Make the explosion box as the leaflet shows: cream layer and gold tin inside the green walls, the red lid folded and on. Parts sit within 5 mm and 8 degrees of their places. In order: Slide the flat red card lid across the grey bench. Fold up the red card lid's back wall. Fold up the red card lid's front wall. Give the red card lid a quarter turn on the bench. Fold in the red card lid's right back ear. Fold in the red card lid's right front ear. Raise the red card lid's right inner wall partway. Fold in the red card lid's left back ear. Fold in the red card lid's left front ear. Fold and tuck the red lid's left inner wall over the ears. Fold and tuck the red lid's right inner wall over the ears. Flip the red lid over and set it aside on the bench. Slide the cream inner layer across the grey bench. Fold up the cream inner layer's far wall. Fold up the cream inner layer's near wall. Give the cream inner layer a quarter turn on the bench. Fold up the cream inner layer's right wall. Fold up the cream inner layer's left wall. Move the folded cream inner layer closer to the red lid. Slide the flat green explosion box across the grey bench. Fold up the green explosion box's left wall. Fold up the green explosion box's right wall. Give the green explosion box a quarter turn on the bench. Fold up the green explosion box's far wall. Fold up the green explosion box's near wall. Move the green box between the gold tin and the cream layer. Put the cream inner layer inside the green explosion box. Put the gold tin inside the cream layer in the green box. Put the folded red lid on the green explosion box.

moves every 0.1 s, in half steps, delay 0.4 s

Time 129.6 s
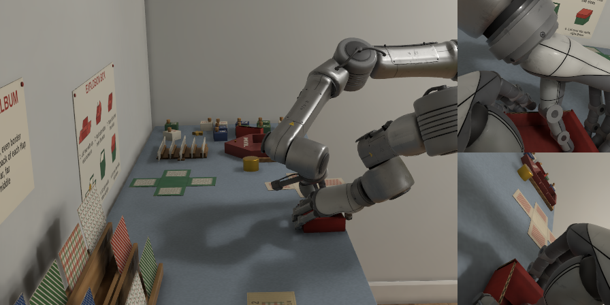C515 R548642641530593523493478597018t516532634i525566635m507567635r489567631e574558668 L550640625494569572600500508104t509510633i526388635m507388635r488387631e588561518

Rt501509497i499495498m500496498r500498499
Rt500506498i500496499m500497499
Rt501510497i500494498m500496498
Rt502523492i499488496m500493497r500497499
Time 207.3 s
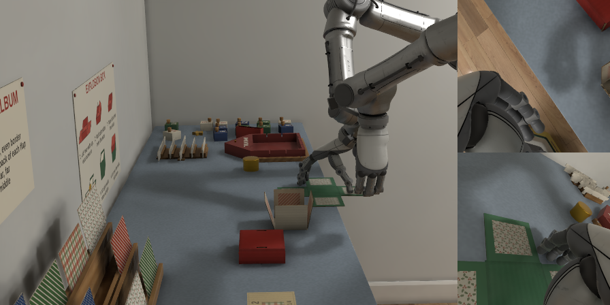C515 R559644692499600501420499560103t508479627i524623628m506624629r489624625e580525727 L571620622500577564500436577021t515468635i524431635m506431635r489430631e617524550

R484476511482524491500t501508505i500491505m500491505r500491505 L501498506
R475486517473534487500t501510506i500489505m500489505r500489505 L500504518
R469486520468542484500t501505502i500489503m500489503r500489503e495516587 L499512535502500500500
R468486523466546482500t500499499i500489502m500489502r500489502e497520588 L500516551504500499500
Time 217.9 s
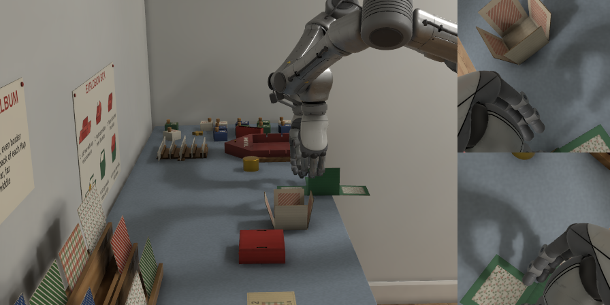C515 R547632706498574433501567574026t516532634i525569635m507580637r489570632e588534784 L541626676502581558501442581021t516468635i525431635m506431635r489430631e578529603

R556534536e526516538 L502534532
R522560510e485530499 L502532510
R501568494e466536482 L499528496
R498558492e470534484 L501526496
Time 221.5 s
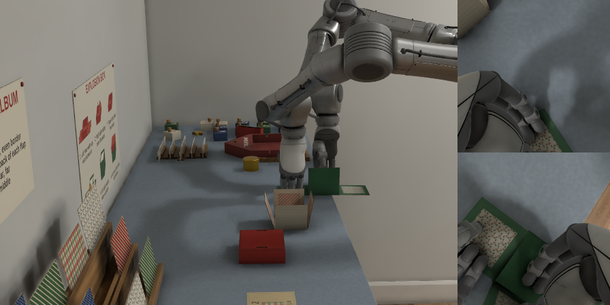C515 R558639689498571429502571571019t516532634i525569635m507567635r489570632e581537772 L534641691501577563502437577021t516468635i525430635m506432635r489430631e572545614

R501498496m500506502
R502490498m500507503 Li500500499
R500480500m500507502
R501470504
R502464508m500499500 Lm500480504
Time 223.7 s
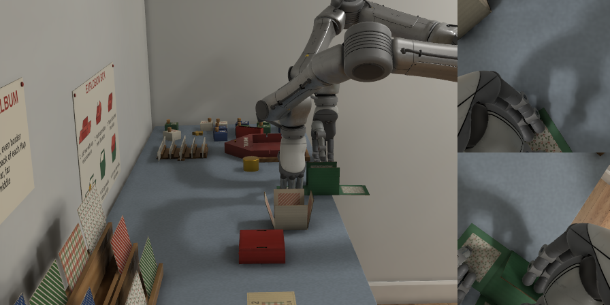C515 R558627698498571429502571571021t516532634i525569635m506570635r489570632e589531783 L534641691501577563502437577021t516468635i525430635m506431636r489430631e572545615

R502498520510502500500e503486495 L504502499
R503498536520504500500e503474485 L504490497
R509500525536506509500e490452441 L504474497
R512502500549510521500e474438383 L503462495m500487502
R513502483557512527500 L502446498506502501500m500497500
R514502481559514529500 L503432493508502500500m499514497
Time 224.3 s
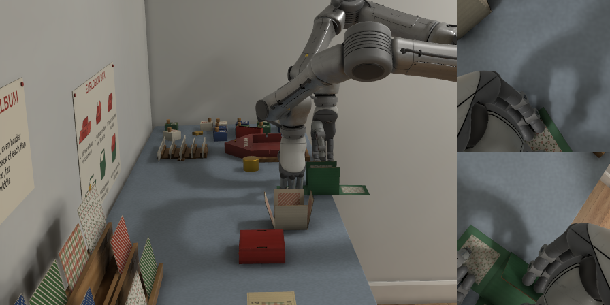C515 R558627702497574432502568574021t516532634i525569635m506570635r489570632e589528782 L534641691502577563502437577023t516468635i525430635m507427637r489430631e572544614

R513506485559514529500 L512426469506502499500m500518496
R512508487557512529500t500502500i500498500m500498500r500498500 L528430437m500515497
R511506496546508527500t501505500i500495500m500495500r500494500 L545440409e539450409
R511504506535504524500i500495500 L563454396e549452396
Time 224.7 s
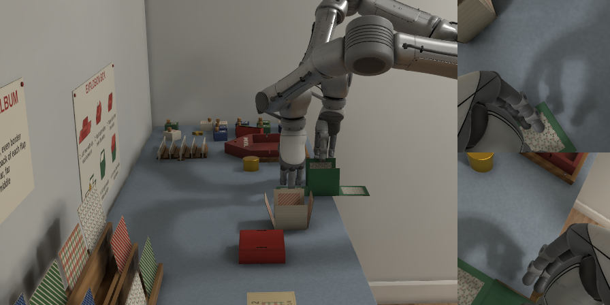C515 R559629703479592466501535594021t516532634i525569635m506570635r489570632e585516755 L534630691502575566503434575029t515468635i525430635m507415639r489430631e574539610

R510502508519502514500t501505500i500494500m500495500r500494500 L589474394e556462393
Rt501504500i500494500m500495500r500494500 L609494403e559472396
R502500502502500502500t501504500i500494500m500495500r500494500 L611518421e549488417
R500500502t501504500i500494500m500495500r500494500 L594534440e533500442
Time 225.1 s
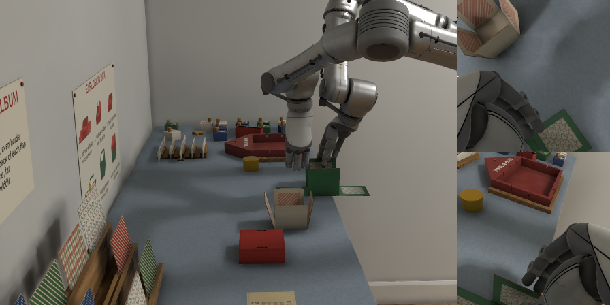C515 R561630704460592498503504600013t516536634i525565636m506566635r489565632e584516726 L542618674502574567503433574022t515468635i525430635m507430636r489430631e582528593

R495500505500488500500t501504500i500494500m500495500r500495500 L558528466
R489498506500472500500t501504500m500495500e507486507 L524512489
R483498507500454500500t500502499i499497499m500500499r500497499e509480513
R479498508500440500500t501508497i498495497m500500499r500496499e510478520
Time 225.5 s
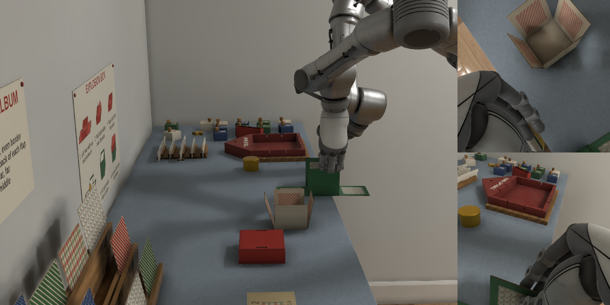C515 R561630704458591502503500600003t517540634i525559636m506561635r489559632e584517723 L561619658502574567503433574022t515468635i525430635m507430636r489430631e593523575

R475498505498434500500t501513495i498493496m500499498e508478529
R476498501498434500500t501515495i498492497m500498499r500498499
R475498497500434500500t501514495m500497499r500498499
R476500495500432500500t501513495e500496561
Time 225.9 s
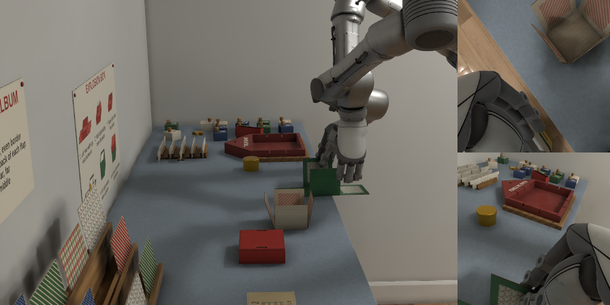C515 R558630705459591492480500598000t517541635i525557636m506557635r489555632e586513726 L565621655503574567502433574022t515468635i525430635m507430636r489430631e594524573

R476498493500432502500t501512495i498490496e496504580
R478498490498434502500t501513495e495514597
R481498486498434500500t501513495i499491496e496526613
R482498483498432500500t501513495m500499499e500536622
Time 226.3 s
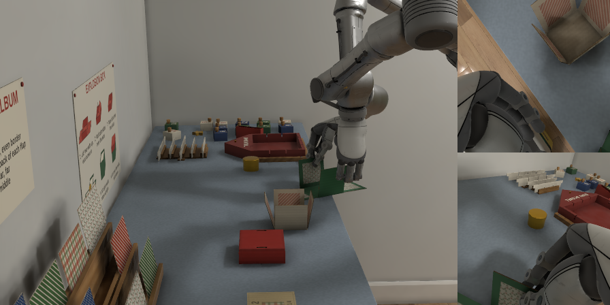C515 R552630703468591473437500577000t517543634i524557636m507556634r489554631e587509735 L566622655503574567502433574022t515468635i525430635m507430636r489430631e594524573

R482498481498432500500t501513495e504542620
R486498480498436500500t501513495i498492497e506544601
R489498484498450502500t501513496e504536571
R494496489498466502500t500513496e502526542
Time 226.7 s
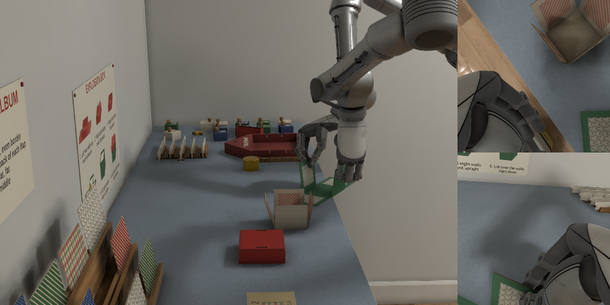C515 R549630700484591461408501539000t517543634i525556636m507556634r489554631e587513756 L565622655503574567502433574022t515468635i525430635m507430636r489430631e594524573

R498496492498482500500t500513496
Rt500513495
Rt500513495
R502500502498500500500t500513495
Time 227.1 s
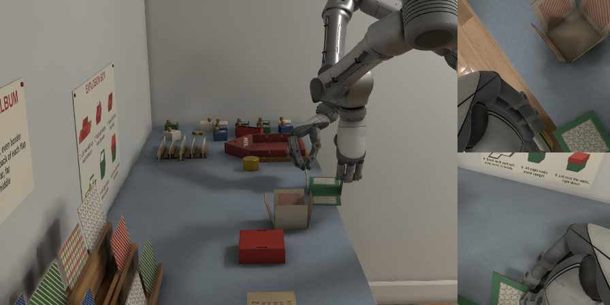C515 R546630696500591458400500500000t517543634i525557636m507556634r489554631e588519771 L565622656503574567502433574022t515468635i525430635m507430636r489430631e594524573

Rt500512495
Rt500512495
Rt500512495
Rt500513496
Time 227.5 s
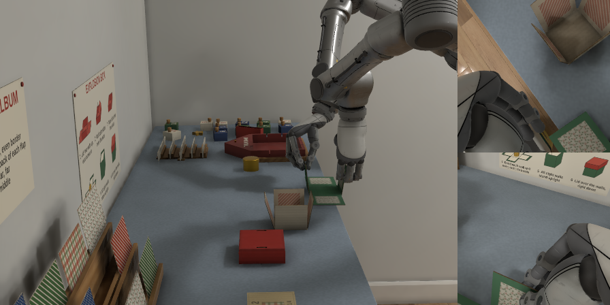C515 R546630695502591458400500495000t517543634i525557636m507556634r489554631e588519772 L566622655503574567502433574022t515468635i525430635m507430636r489430631e594524573

Rt500513496 L502498500
R504498501t500513496
Rt500513496
Rt500513495 L502498500
Rt500512495
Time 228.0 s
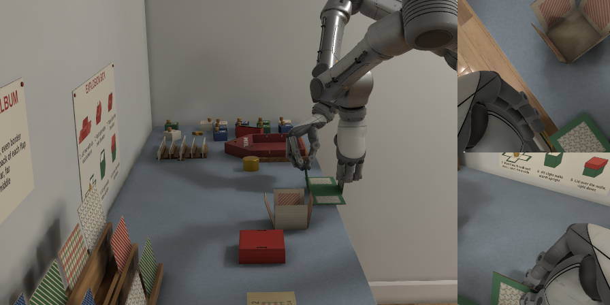C515 R546630695502590457400500494000t517543634i525557636m507556634r489554631e588520772 L565622655503574567502433574022t515468635i525430635m507430636r489430631e594524573

Rt500512495
Rt500506498i499496498r500499500
Rt500500501i500501500m500500501r500500501
Rm500501500r500501500
Rt500499500i500501500
Rm500502499r500502499
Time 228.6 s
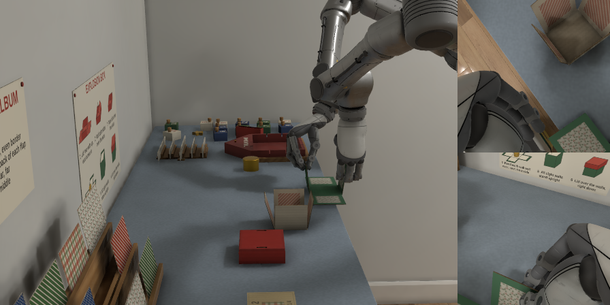C515 R546630695502590457400500494000t517543634i525557636m507556634r489554631e589520772 L565621655503574567502433574022t515468635i525430635m507430636r489430631e594524573

Rt500499499i500501500m500502500
Rt499495499i500505499m500505500r500505500
Rt499492500i500510500m500509501r500512500
Rt498489500i500512500m500512501r500510500
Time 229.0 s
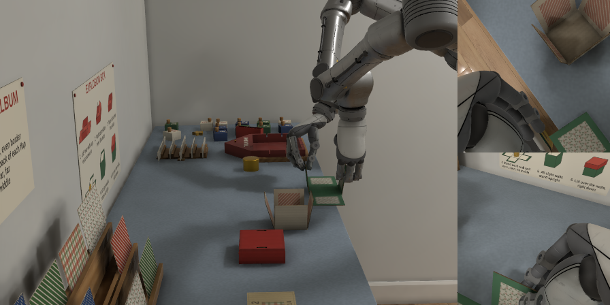C515 R546630695502590457400500494000t517541635i525559636m507557634r489555632e589520772 L565621655503574567502433574022t515468635i525430635m507430636r489430631e594524573

Rt498489500i500511500m500512501r500513500
Rt499493500i500507500r500510500
hold
Rr500503500
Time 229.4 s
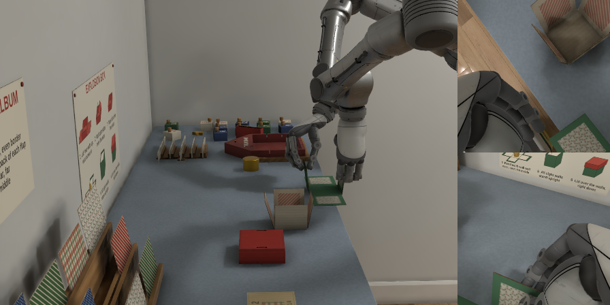C515 R546630695502590457400500494016t516534634i525567636m507566635r489565631e589520772 L565621655503574567502433574022t515468635i525430635m507430636r489430631e594524573

hold
L507510503502500502500
L514532509506498501500
R503506505500504510500 L521548512506496501500
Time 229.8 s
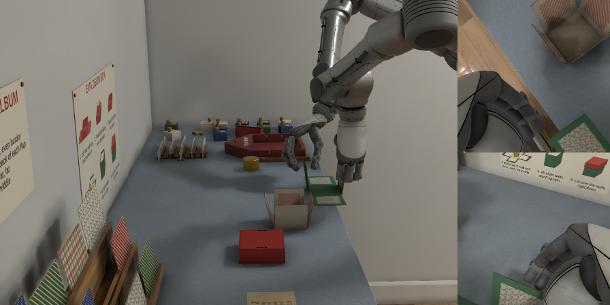C515 R546630695502590457400500494031t515527634i525574635m507574635r489575631e589520772 L565621655503574567502433574022t515468635i525430635m507430636r489430631e594524573

R507518517502510528500 L523550514506496501500
R511532524500512533500 L516552511506498501500
R513542522498508521500 L508564509e473536520
R509548515 L503570504
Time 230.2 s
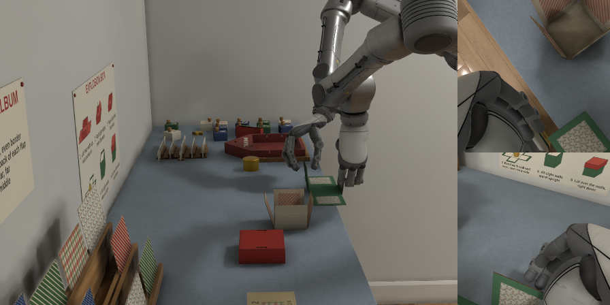C515 R546630696500591458400498495031t515527634i525574636m507574635r489575631e588522774 L568627657502572569502431572022t515468635i525430635m507430636r489430631e592527574

R508542509 L500564502
R505532505 L501544504
R504520501e495532507 L504520507
R504512501e498526509 L502504512
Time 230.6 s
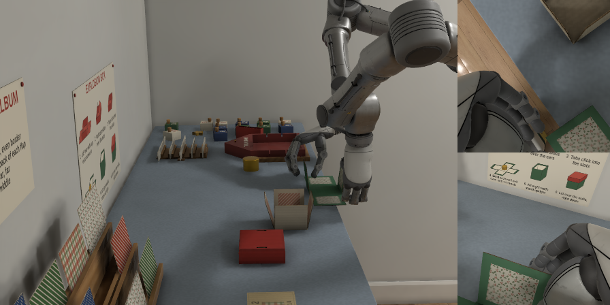C515 R547639700484589458401483501031t515527634i525574636m507574635r489575631e586537782 L569640659501570571501429570022t515468635i525430635m507430636r489430631e587534577

Re500526508 L502500520
L500500529
R498510500t499496501 L500498531
Rt499495502 L501488524
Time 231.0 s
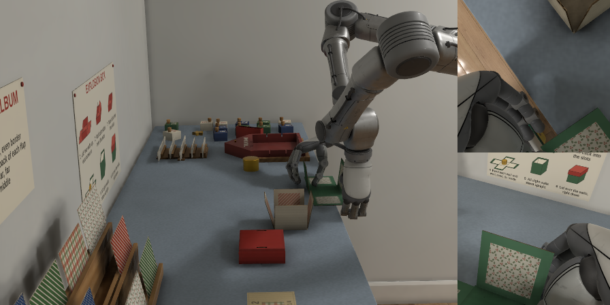C515 R548643700484589458401483501028t515530633i525574636m507574635r489575631e585542784 L570646660501570571501429570022t515468635i525430635m507430636r489430631e584538580

Rt499495502 L500476510
Rt499495502 L500464502
Rt499494501 L500458502
L498454509
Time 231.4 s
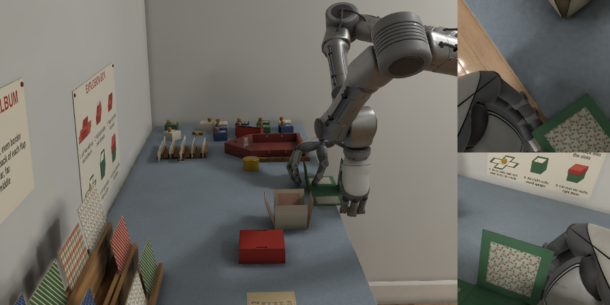C515 R548643700485589458401483501028t515530633i525574636m507574635r489575631e585543784 L569646666501570571501429570022t515468635i525430635m507430636r489430631e582538585

Rt499493501 L489452518i500501501
L485452526e503474514
Rt499493502 L484456534i500502500e498478521
Rt499492502 L484462540
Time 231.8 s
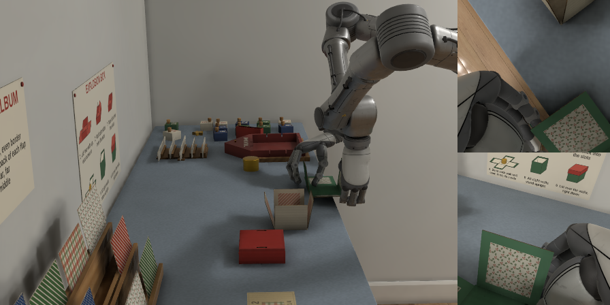C515 R548642700485589458401484501029t515529634i525574636m507574635r489575631e586543784 L569636667501570571501429570022t515468635i525430635m507430636r489430631e584533583

L476470542
L470478543
Rt498491501 L470486543
L476494544
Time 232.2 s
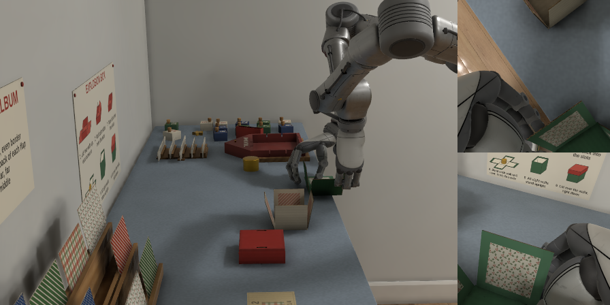C515 R548642700485589458401483501029t515529634i525574636m507574635r489575631e585543784 L566629673501571571501429571021t515468635i525431636m507430636r489430631e584529587

L487502547
L495510548
Rt498491502 L497518544
L497524535
